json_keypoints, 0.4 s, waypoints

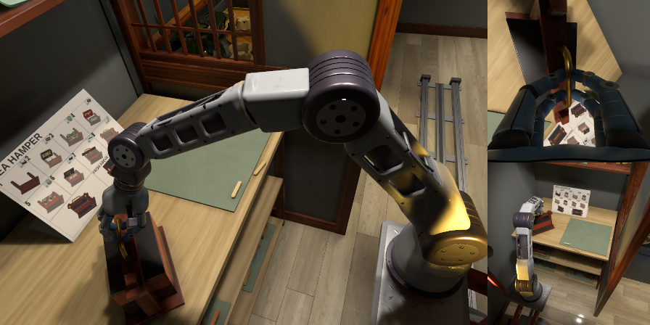R 991 234 221, 33 31 -89, 63 63 45, 4, tips 19 -10 147, 18 10 146, -18 10 146, -18 -10 146. Base. Camera 514 485 856, 31 -61 -72, -93 -36 -10
{"arm": {"points": [951.0, 197.1, 328.1, 983.1, 226.9, 215.7, 998.3, 242.0, 226.7], "thumb": [18.9, -9.7, 146.8], "index": [18.4, 10.4, 146.3], "middle": [-18.4, 10.0, 146.2], "ring": [-18.4, -10.2, 145.9]}, "base": [0.0, 0.0, 0.000]}

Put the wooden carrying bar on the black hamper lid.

{"arm": {"points": [950.7, 197.9, 328.2, 981.5, 225.1, 214.5, 1000.0, 243.6, 227.8], "thumb": [18.9, -13.5, 147.3], "index": [18.4, 13.4, 146.3], "middle": [-18.4, 13.4, 146.3], "ring": [-18.4, -13.7, 145.9]}}
